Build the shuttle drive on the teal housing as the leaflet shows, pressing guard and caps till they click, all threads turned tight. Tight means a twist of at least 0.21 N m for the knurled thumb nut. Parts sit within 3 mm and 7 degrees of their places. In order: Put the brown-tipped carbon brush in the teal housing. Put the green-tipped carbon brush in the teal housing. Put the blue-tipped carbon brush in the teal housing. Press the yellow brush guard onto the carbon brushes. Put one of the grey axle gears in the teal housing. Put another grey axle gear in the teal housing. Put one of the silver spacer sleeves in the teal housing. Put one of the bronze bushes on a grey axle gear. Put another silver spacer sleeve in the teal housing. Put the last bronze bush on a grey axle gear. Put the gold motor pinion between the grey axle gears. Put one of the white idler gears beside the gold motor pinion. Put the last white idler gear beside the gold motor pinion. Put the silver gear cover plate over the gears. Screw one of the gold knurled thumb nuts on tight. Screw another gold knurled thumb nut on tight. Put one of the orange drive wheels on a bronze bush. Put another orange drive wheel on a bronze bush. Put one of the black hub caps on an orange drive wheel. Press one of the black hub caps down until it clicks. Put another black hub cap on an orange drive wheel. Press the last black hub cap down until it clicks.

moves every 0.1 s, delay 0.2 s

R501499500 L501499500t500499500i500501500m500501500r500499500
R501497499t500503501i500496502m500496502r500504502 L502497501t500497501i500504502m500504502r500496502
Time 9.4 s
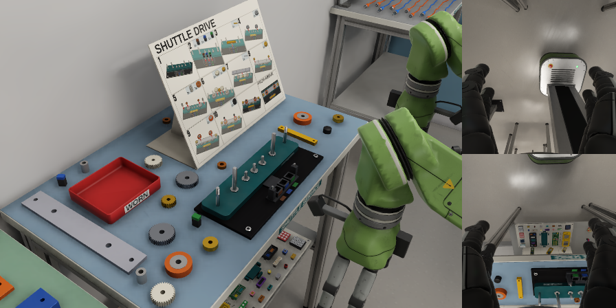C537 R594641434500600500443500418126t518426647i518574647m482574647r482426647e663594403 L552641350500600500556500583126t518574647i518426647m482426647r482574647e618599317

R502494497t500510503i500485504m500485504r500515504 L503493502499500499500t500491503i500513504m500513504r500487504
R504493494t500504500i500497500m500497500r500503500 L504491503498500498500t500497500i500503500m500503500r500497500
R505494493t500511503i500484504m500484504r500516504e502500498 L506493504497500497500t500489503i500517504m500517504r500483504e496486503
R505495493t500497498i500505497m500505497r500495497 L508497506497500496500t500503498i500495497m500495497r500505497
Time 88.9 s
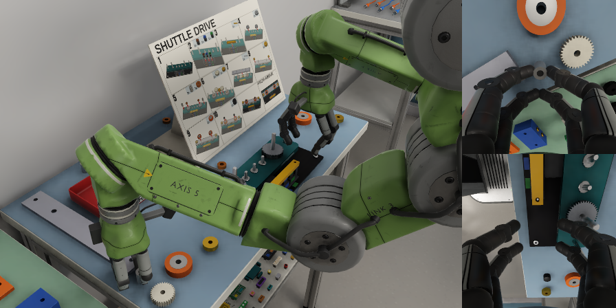C537 R547647453500600501417500556048t518468647i518532646m482532647r482468647e618593424 L463662370500600500544500410012t518515646i518487646m482495646r482506646e537608350

hold
L502492501
L504484504
Re500499500 L513477515e504497503
L523474528
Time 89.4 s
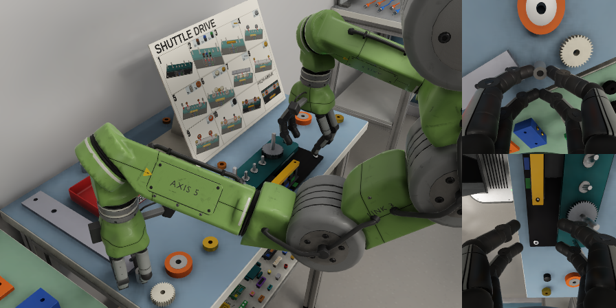C537 R547647453500600501417500556048t518468647i518532646m482532647r482468647e618593424 L463660370500600500544500410012t518515646i518487646m482495646r482506646e537608350

L532473540
L537473547
L540476551
L540478551
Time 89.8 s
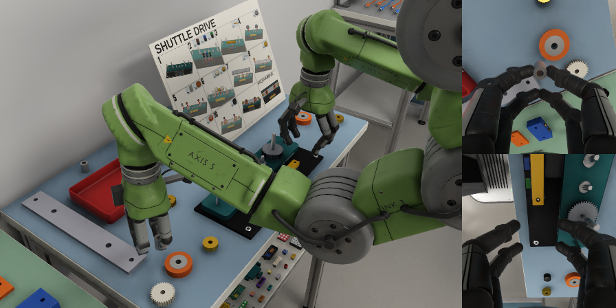C537 R547647453500600501417500556048t518468647i518532646m482532647r482468647e618593424 L472650382499600500544500410012t518515646i518487646m482495646r482506646e540606351

L538481550e504488510
L535485546e502491511
L530492538e501494510
L524499529
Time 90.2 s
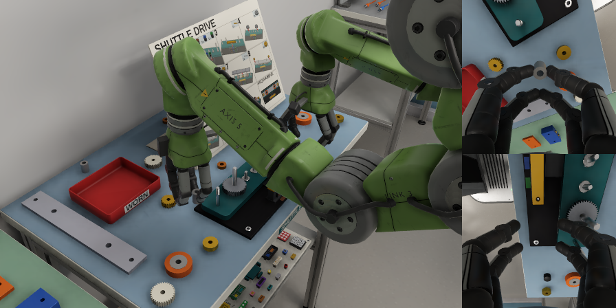C537 R547647453500600501417500556048t518468647i518532646m482532647r482468647e618593424 L487641403499600499544500410012t518515646i518487646m482495646r482506646e544600355

L514505516
L506508507
L502507501
hold
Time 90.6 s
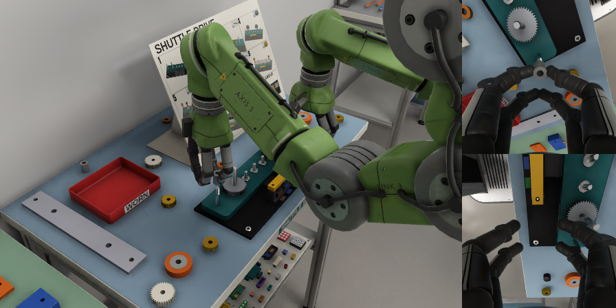C537 R547647454500600501417500556048t518468647i518532646m482532647r482468647e618593424 L495641413499600499544500410012t518515646i518487646m482495646r482506646e545599358

L501500499501500500500
hold
hold
L501501499499500500500
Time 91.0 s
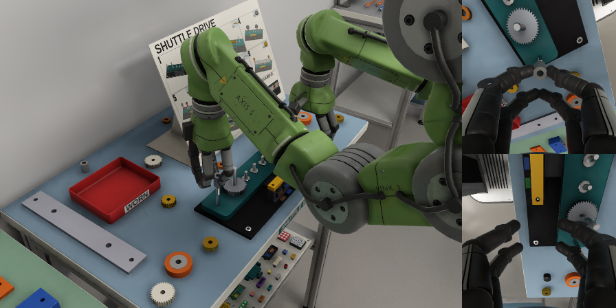C537 R547647453500600501417500556048t518468647i518532646m482532647r482468647e618593424 L495643414499600500544500410012t518515646i518487646m482495646r482506646e545600358

L500504498
L500506498499500500500
L500508499
L501513500
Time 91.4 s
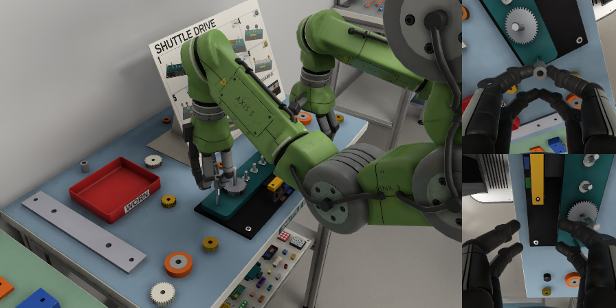C537 R547647453500600501417500556048t518468647i518532646m482532647r482468647e618593424 L495644413500600499544499410012t518515646i518487646m482495646r482506646e545600358

L501520499
L501522499
L501521499
L501515500
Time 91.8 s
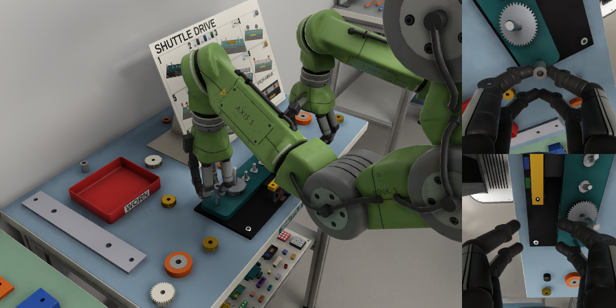C537 R547647453500600501417500556048t518468647i518532646m482532647r482468647e618593424 L495651413500600499544499410012t518515646i518487646m482495646r482506646e545602358

L501508499
hold
hold
L501500500
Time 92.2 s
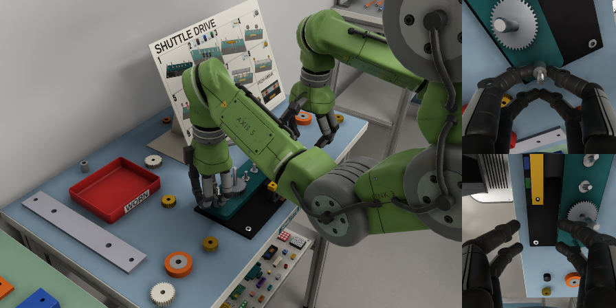C537 R547647453500600501417500556048t518468647i518532646m482532647r482468647e618593424 L495656413500600499544499410012t518515646i518487646m482495646r482506646e546605357

hold
R501498500 Lt500493497i500510497m500509496r500491496
R501492500 Lt500498499i500503499m500503499r500497499
R501486499e499497501 L501500499t500501500i500499500m500499500r500501500
R500484499e498498501 L501501499t500501500m500499500r500501500
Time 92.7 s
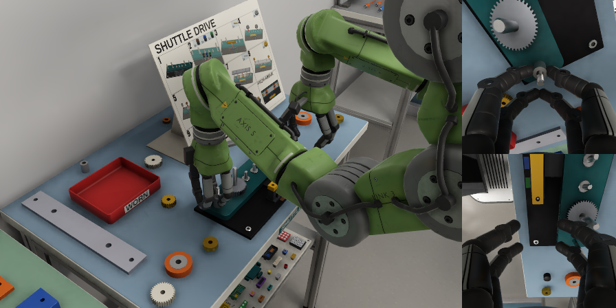C537 R547646454500600501417500556048t518468647i518532646m482532647r482468647e618593424 L495656413500600499544499410012t518515646i518487647m482495646r482507646e546605357

R500487499e498499501 Lt500502500i500498500m500498500r500502500
R500492499e498499501 Lt500502500i500498500m500498500r500502500
Re499500500 L500498499t500506500i500495500m500493500r500507500
L501491499t500507500i500493500m500485500r500513500
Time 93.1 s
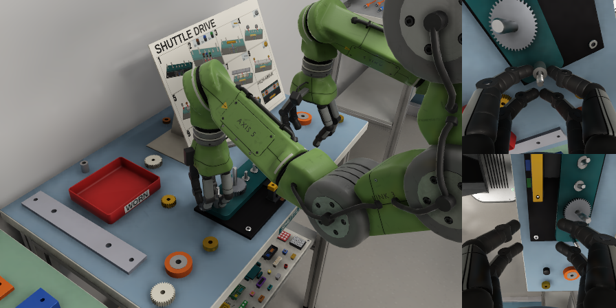C537 R547641453500600501417499556048t518468647i518532646m482532647r482468647e617592424 L495657413500600499544499410017t518517646i518485647m482493646r482509646e546605357

R501499500 L501481498t500505500
L502467492t500501500r500508500
L503457485
L503458479501500500500m500498500
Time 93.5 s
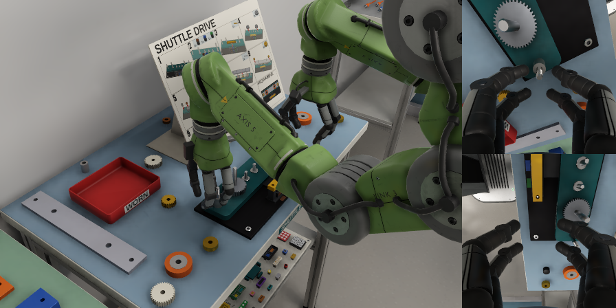C537 R547640454500600501417500556048t518468647i518532646m482532647r482468647e617592424 L495652413499600499544499410030t518524646i518478647m482480646r482520646e546604357

L503466478
L502478482
L502487488e504488494
Re500499500 L501495493e503492496
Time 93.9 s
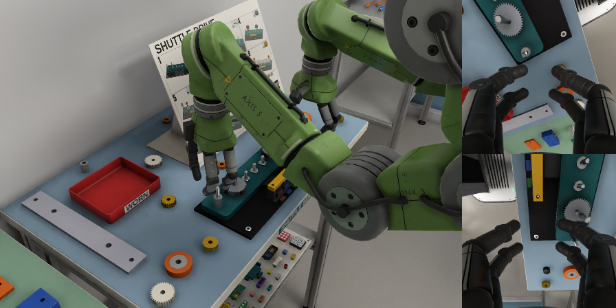C537 R547640453500600501417500556048t518468647i518532646m482532647r482468647e617592424 L496636405499600501544501410030t518523646i518477647m482477646r482522646e548597353

hold
hold
hold
hold
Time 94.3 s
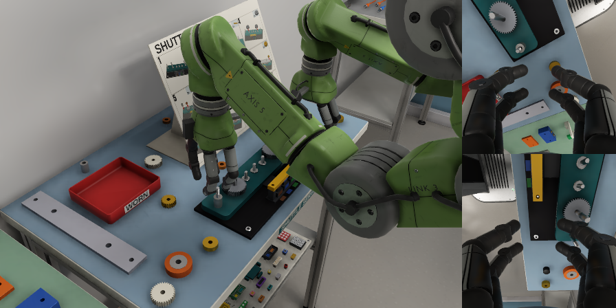C537 R547640454500600501417500556048t518468647i518532646m482532647r482468647e617591424 L496634403499600500544500410030t518523646i518477647m482477646r482522646e550594352

hold
R501500498
L501499499
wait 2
L501500499
R501499499t500494502i500506502m500506502r500494502
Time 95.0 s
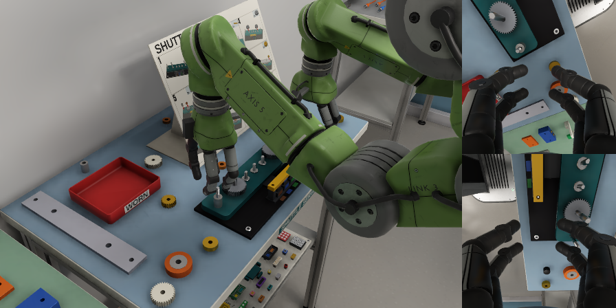C537 R547641453500600501417500556048t518468647i518532646m482532647r482468647e617591424 L496634403499600500544500410030t518523646i518477647m482477646r482522646e549594352

Rt500481503i500520503m500520503r500480503
Rt500468502i500533502m500533501r500467501
Rt500465498i500534499m500534498r500466498
Rt500478497i500523497m500523497r500477497
Rt500490497m500511497r500489497
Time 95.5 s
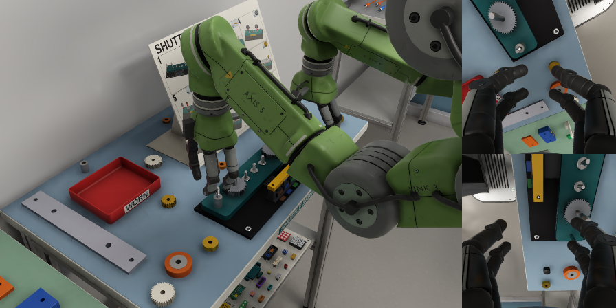C537 R547640453500600501417500556100t518442650i518557650m482557650r482443650e617591424 L496634403499600500544500410030t518523646i518477647m482477646r482522646e550594351

hold
hold
R498496499500497500500t500501500i500499500m500499500r500501500
R495492499499494501500t500504500i500498500m500497500r500503500e494503503
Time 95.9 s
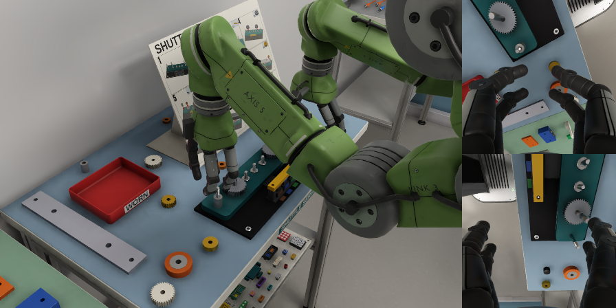C537 R547640453500600501417500556126t518426647i518573647m482573647r482427647e617591424 L496634403499600500544500410030t518523646i518477647m482477646r482522646e550594351

R491492500499491501500t500502501i500498501m500497501r500503501
R489495500498488501500t500506502i500492503m500492503r500508503
R488497499498486501500t500504500i500497500m500496500r500504500
R488499499498486501500t500502499i500496499m500498499r500502499
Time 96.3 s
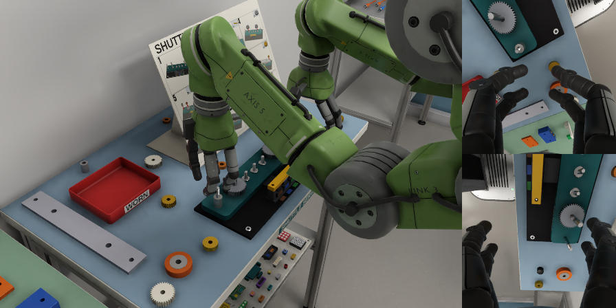C537 R544638453499600500412499548126t518429647i518571648m482570647r482430647e615592425 L496634403499600500544500410030t518523646i518477647m482477646r482522646e550595352

R488500499498487501500t500501498i500496497m500500498r500500498
R489499499498487501500t500502499i500498498m500498499r500502499
R489500499498487501500t500503499i500498499m500496499r500504499
R488500499498487501500t500504500i500495500m500496500r500504500
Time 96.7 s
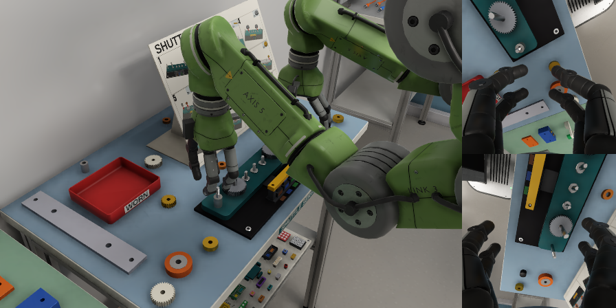C537 R539638453499600496405500530115t518433647i518564647m482566647r482434647e610592427 L496634403499600500544500410030t518523646i518477647m482477646r482522646e550595352

R488501499498487500500t500504500m500495500r500505500
R488501499498486500500t500506500i500495500m500495500r500505500
R488501499498486500500t500508500i500495500m500495500r500505500
R488501499498487501500t500505500i500495500m500495500r500505500
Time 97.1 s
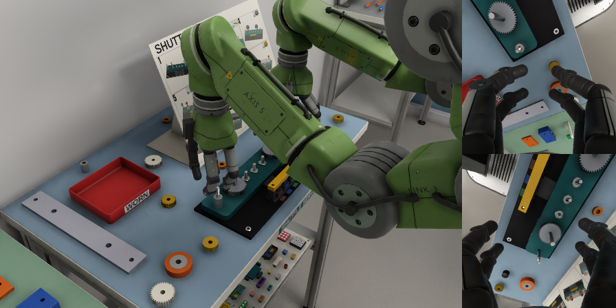C537 R534638452500600493401501511105t518438646i518559647m482560647r482440647e605593429 L496634403499600500544500410030t518523646i518477647m482477646r482522646e550595352

R489501499498487501500t500507500i500495500m500495500r500505500
R489502499498487500500t500503500i500495500m500495500r500505500
R488501499498487500500t500506500i500495500m500495500r500505500
R488501500498487500500t500503500i500495500m500495500r500505500
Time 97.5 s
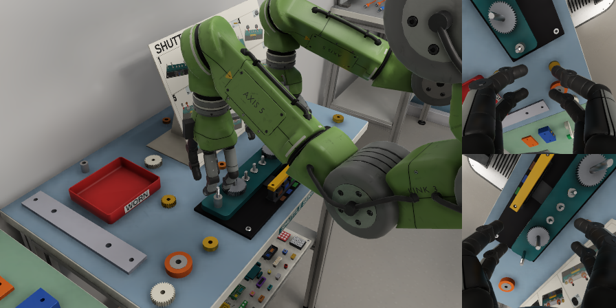C537 R529639452501600490400500492091t518447646i518554647m482554647r482446647e599593431 L496634403499600500544500410030t518523646i518477647m482477646r482522646e550595351

R488502500498486500500t500506500i500495500m500495500r500505500
R488502499498486500500t500503500i500495500m500495500r500505500
R488503499498487500500t500507498i500495499m500495500r500505500
R488503499498487500500t500503500i500495497m500495498r500505498
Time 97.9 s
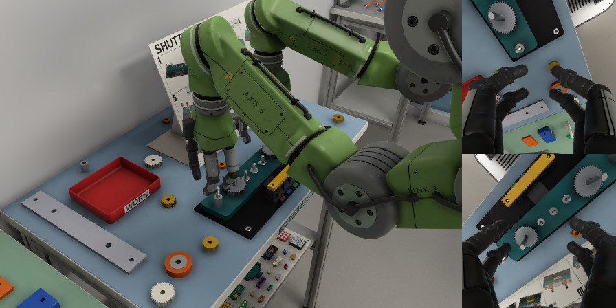C537 R524640452504599488404501473080t518452646i518548646m482549646r482451646e593592433 L496634403499600500544500410030t518523646i518477647m482477646r482522646e550595351

R488503499498487499500t500506494i500494494m500495496r500505496
R488503499498487499500t500503496i500494493m500494493r500506493
R488504499498487499500t500505493i500495493m500495493r500505493
R489505499498487500500t500504494i500496493m500495493r500505493
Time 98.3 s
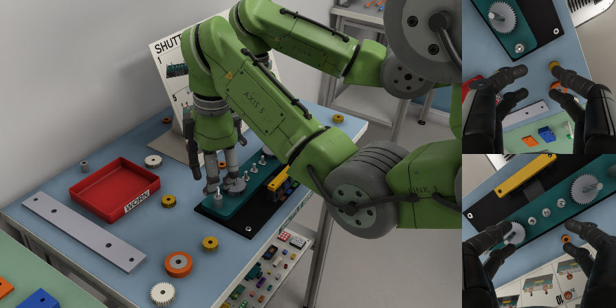C537 R518642452508599486411501455065t518459643i518540642m482542644r482458644e586592435 L496634403499600500544500410030t518523646i518477647m482477646r482522646e550595351

R488505499499487500500i500496493m500496493r500504493
R488506499499487499500t500502496i500496494m500495493r500505493
R488507499499487499500t500502498i500496497m500495495r500505495
R489508500498487499500t500504495i500495498m500495497r500505497
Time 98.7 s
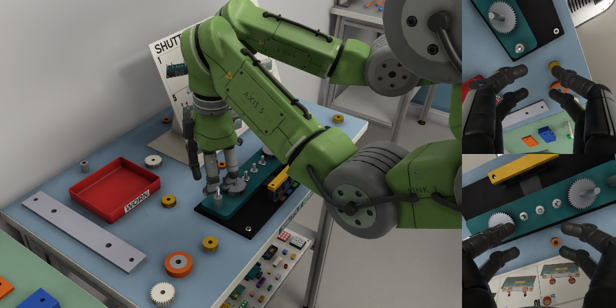C537 R513644451512598485421501439054t518464636i518534633m482534634r482466634e579592437 L496634403499600500544500410030t518523646i518477647m482477646r482522646e550595351

R489510500498487499500i500495499m500496499r500504499
R489513499499487499500t500505497i500495500m500495500r500505500
R489518499499488499500i500496500m500495500r500505500
R490522499499489500500t500503500
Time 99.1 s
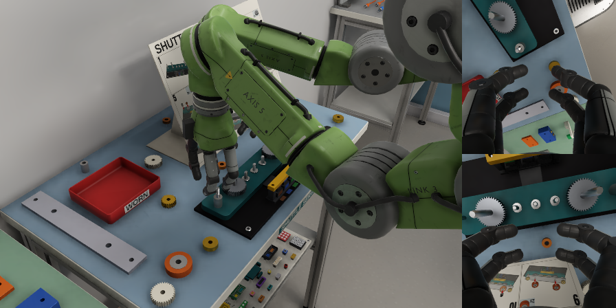C537 R508648451518597485434501425044t518468631i518528630m482529630r482471630e572592438 L496634403499600500544500410030t518523646i518477647m482477646r482522646e550595351

R494519499500493500500t500505500
R499514500t500503499i500498499m500498499r500502499
R501507500t500504499i500494498m500495498r500505498
R501502500500500501500t500499500i500499500m500499500r500501500
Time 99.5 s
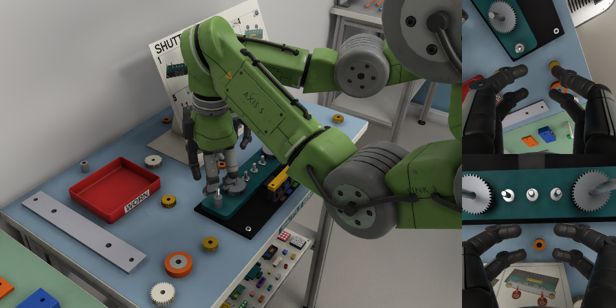C537 R505656451522597487444501417036t518473630i518525630m482525630r482475630e566594439 L496634403499600500544500410030t518523646i518477647m482477646r482522646e550595351

Rt500501501i500501501m500502501r500498501
hold
hold
hold
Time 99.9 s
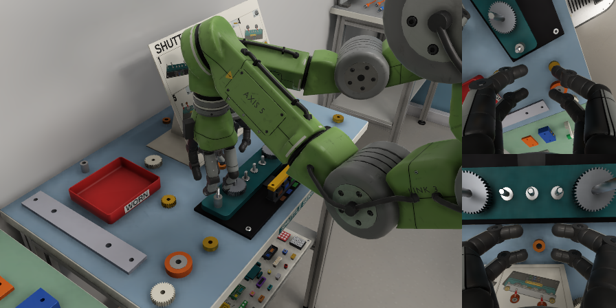C537 R505657451521597487444501417033t518475630i518523630m482524630r482476630e566595439 L496634403499600500544500410030t518523646i518477647m482477646r482522646e550594351

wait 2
R500505501
R499511502
R500518502
R500522501
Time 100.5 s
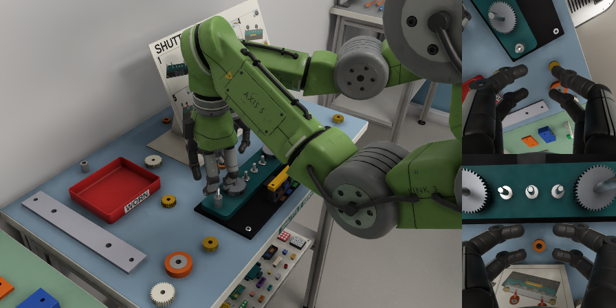C537 R504659451521597487444501417033t518475631i518524631m482525630r482475630e566595439 L496634403499600500544500410030t518523646i518477647m482477646r482522646e550594351

R501519500
R501512500
R501505500
hold
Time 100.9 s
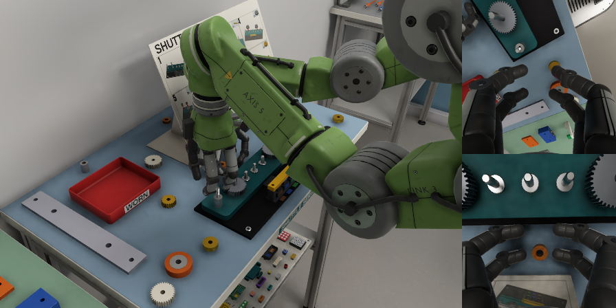C537 R504667452521597487444501417033t518476631i518524631m482525630r482475630e564597440 L496634403499600500544500410030t518523646i518477647m482477646r482522646e550595351

Rr500500501
Rt500503500i500497500m500498501r500502501
Rt500505500i500495500m500496501r500504501
Ri500495500
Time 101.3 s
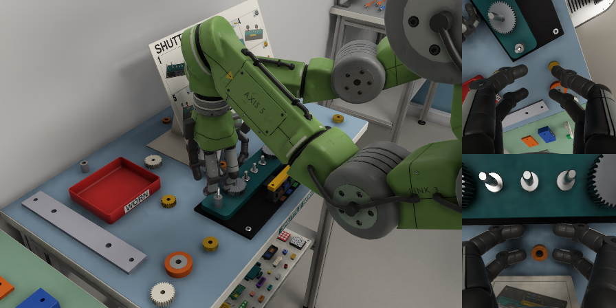C537 R504667452520597487444501417033t518476631i518524631m482525630r482475630e565597440 L496634402499600500544500410030t518523646i518477647m482477646r482522646e550595351

Rt500503500i500495500m500496501r500505501
Rt500502500i500495500m500496501r500505501
Rt500502500i500495500m500496501
Rt500503500i500495500m500495500r500505500
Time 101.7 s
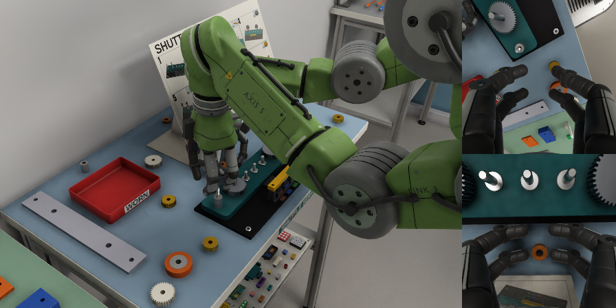C537 R503667452520597487444501417022t518481631i518518631m482521630r482479630e565597440 L496634403499600500544500410030t518523646i518477647m482477646r482522646e550595351

Rt500503500i500495500m500495500r500505500
Rt500503500i500495500m500496501
Rt500504500i500495500m500501501r500499501
Rt500504500i500495500r500499500
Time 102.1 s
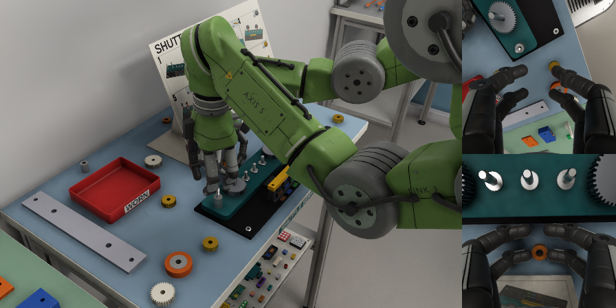C537 R504667452520597487444501417012t518484631i518512631m482517630r482483630e565597440 L496634403499600500544500410030t518523646i518477647m482477646r482522646e550595351

Rt500504500i500495500
Rt500504500i500495500
Rt500504500m500501501
Rt500504500
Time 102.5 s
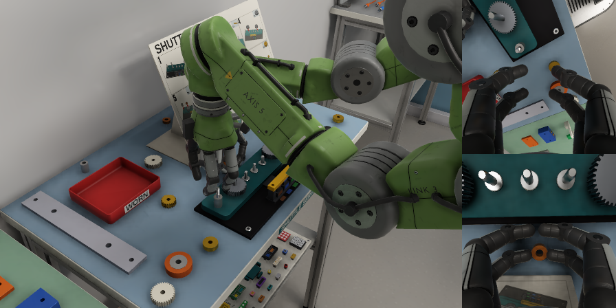C537 R503667452520597487444501417002t518489631i518507631m482517630r482483630e565597440 L496634403499600500544500410030t518523646i518477647m482477646r482522646e550595351

Rt500504500
Rt500504499
Rt500500498i500497498m500499500r500501500
Rt500501498i500495497m500498500r500502500
Rt500501498
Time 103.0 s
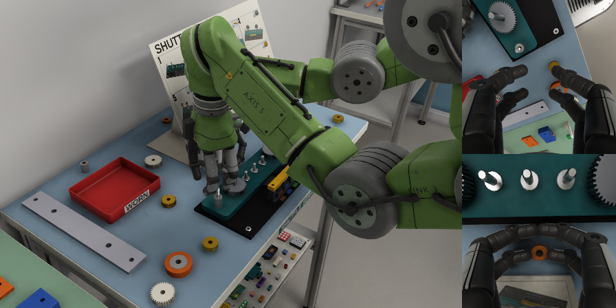C537 R504667452520597487444501417000t518492631i518505631m482517629r482483630e565597440 L496634403499600500544500410030t518523646i518477647m482477646r482522646e550594351

hold
hold
hold
hold
hold
hold
hold
Rt500501499i500497498
hold
hold
hold
hold
hold
hold
hold
Ri500498499
hold
hold
Rt500501499
hold
hold
hold
hold
hold
hold
hold
hold
hold
Ri500498498
hold
hold
Ri500498499
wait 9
R503495499
R506486499500499500500
R516474502500496500500
R529465505500493500500
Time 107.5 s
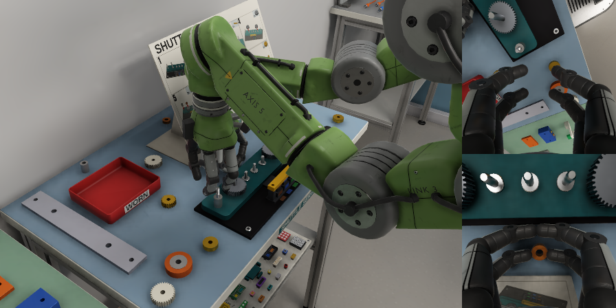C537 R504666452521597487444501417000t518491630i518504630m482517630r482483630e565597439 L496634403500600500544500410030t518523646i518477647m482477646r482522646e550595351

R541461507500491499500
R548461509500489499500i500497499
R548466509499488499500
R543473508499489498500
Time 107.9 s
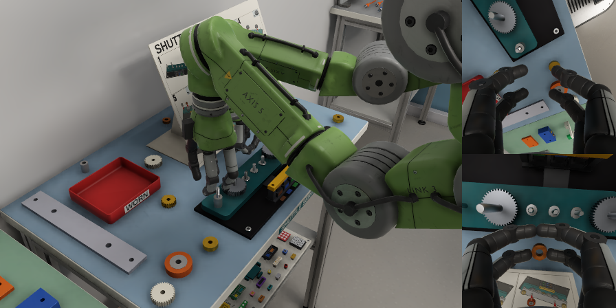C537 R516652454521597490453501412000t518491630i518504630m482517630r482483630e575596438 L496634403500600500544500410030t518523646i518477647m482477646r482522646e550594351

R535484507500492498500
R526493505500494498500
R515502503500496498500
R507507501
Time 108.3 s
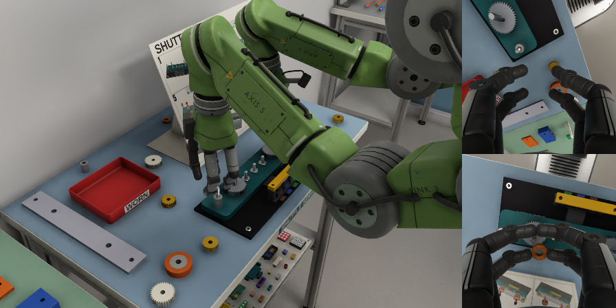C537 R532643458522597493465501406000t518491630i518504630m482517630r482483630e589592435 L496634403500600500544500410030t518523646i518477647m482477646r482522646e550594351

R502507500
Re502484499
hold
hold
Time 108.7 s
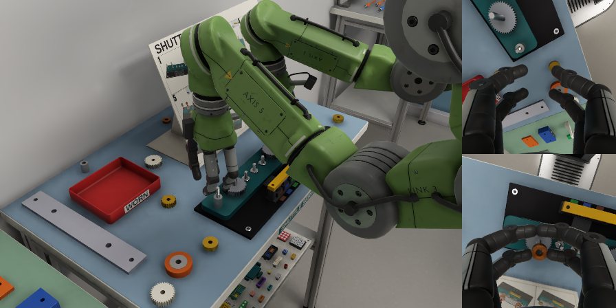C537 R535645459524597493467501406000t518491630i518504630m482517630r482483630e591594435 L496634403500600500544500410030t518523646i518477647m482477646r482522646e550594352

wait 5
R499500501
R498500502499500500500
R499501502
R500502501e499499501
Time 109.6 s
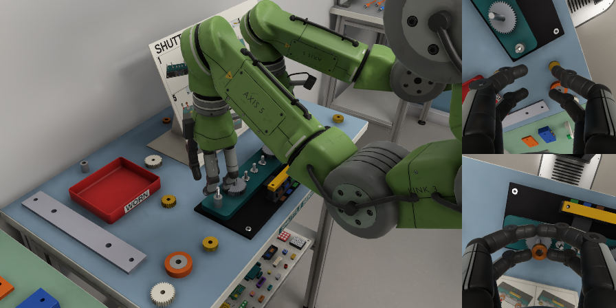C537 R534645459524597493467501406000t518491630i518504630m482517630r482483630e591594435 L496634403499600500544500410030t518523646i518477647m482477646r482522646e550594351

R501504500i500498498e500500500
R501507499e501502500
R501513499i500498499e501505500
R501518500i500498499e501506500
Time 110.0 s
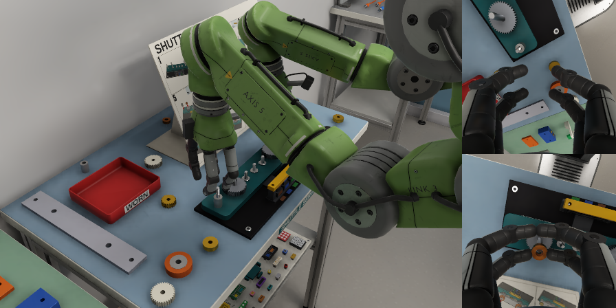C537 R534646459524597492467501405000t518491630i518504630m482517630r482483630e590593435 L496634403499600500544500410030t518523646i518477647m482477646r482522646e550594351

R501522500e501507500
R501521500
R501514500
R501506499r500502499
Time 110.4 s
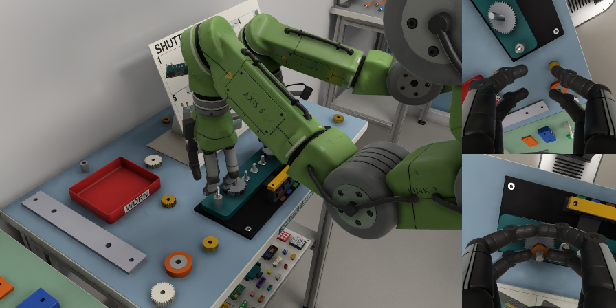C537 R534653459524597492467500406000t518491630i518504630m482517630r482483630e590595435 L496634403499600500544500410030t518523646i518477647m482477646r482522646e550595351

R501502499
hold
hold
hold
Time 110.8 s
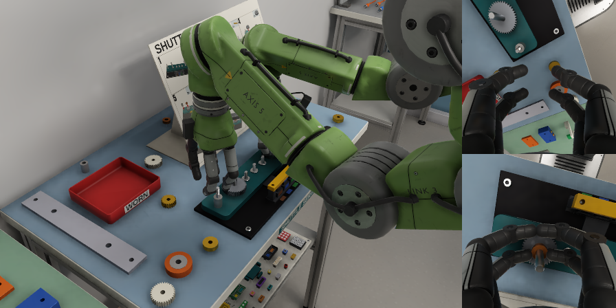C537 R534657459524597492467501405000t518491630i518504630m482517630r482483630e590597435 L496634403499600500544500410030t518523646i518477647m482477646r482522646e550595351

hold
hold
hold
hold
hold
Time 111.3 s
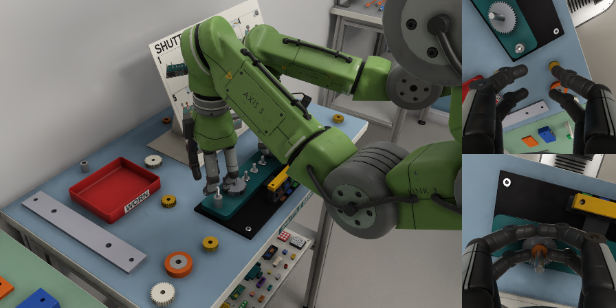C537 R534657459524597492467501406000t518491630i518504630m482517630r482483630e590598435 L496634403499600500544500410030t518523646i518477647m482477646r482522646e550595352

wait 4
Rt500500499i500500499m500499499r500501499
R501500500t500493501i500509501m500502500r500498500
R501501500t500487502i500518501m500506500r500494500
Rt500487501i500518501m500506501r500494501
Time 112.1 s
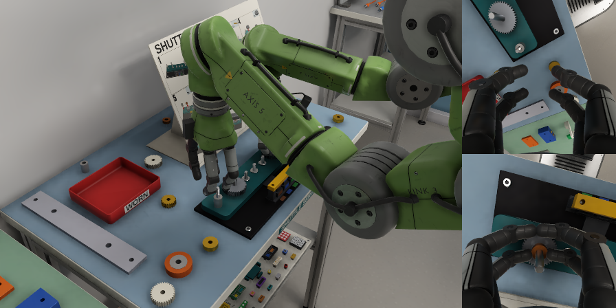C537 R534657459524597492467500406000t518491630i518504630m482517630r482483630e590597435 L496634403499600500544500410030t518523646i518477647m482477646r482522646e550595352

Rm500506501r500495501
R501498499m500505501r500496501
R501492499
R501484500m500502500
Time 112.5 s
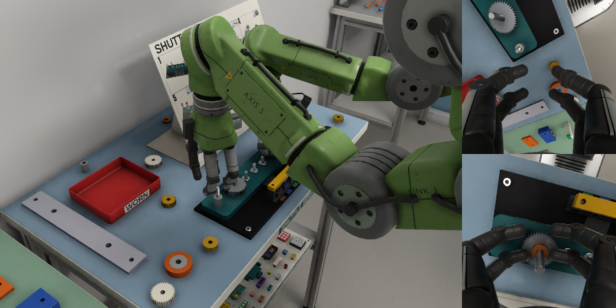C537 R534658460524597492467501406029t518477631i518522631m482522630r482478630e590598435 L496634403499600500544500410030t518523646i518477647m482477646r482522646e550595352

R505470505501500501500m500499500r500500499e503480500 Le500501500
R511459512501500502500r500501500
R521459526501500504500
R531469539502500505500
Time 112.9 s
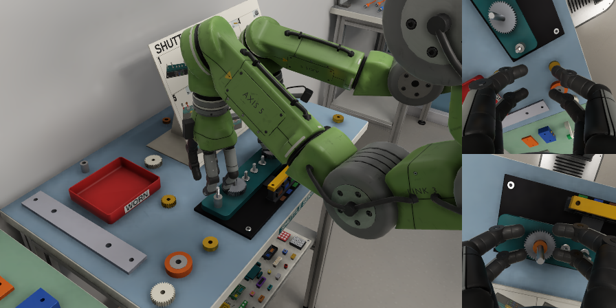C537 R534651460523597493467501406032t518476631i518524631m482525631r482475631e591594435 L496635403500600500544500410030t518523646i518477647m482477646r482522646e550595352

R537482548502500506500
R539492553503500506500
R540501553503500506500e513509505
R540505553503499506500e511509506
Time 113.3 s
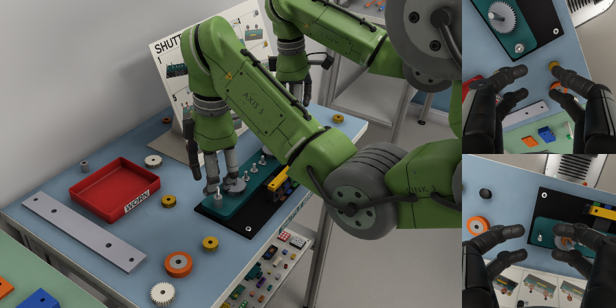C537 R545638475515599495467500406032t518476631i518524631m482524631r482476631e598589436 L496634403500600500544500410030t518523646i518477647m482477646r482522646e549595352

R538508550503499506500
R536509546504500506500
R530510538504500505500
R523512529503500504500
